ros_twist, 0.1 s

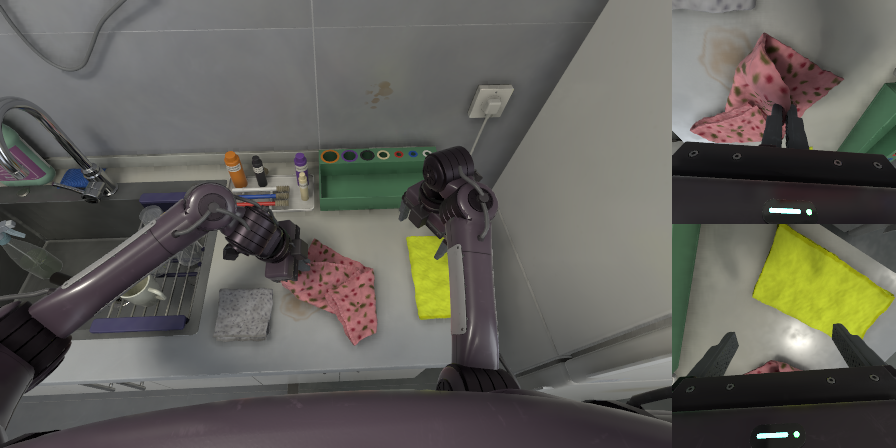R 502 -212 112, 0 0 -100, -86 -51 0, 110. L 451 51 87, 16 -34 -93, 98 -5 19, 4. Base. Camera 127 -3 721, 56 -3 -83, -5 -100 0

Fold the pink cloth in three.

right_twist: {linear: {x: 0.000, y: 0.000, z: 0.000}, angular: {x: 0.00, y: 0.00, z: 0.00}}
right_gripper: {position: 0.110}
left_twist: {linear: {x: -0.009, y: 0.001, z: 0.001}, angular: {x: 0.04, y: -0.04, z: -0.13}}
left_gripper: {position: 0.006}
cmd_vel: {linear: {x: 0.000, y: 0.000}, angular: {z: 0.00}}
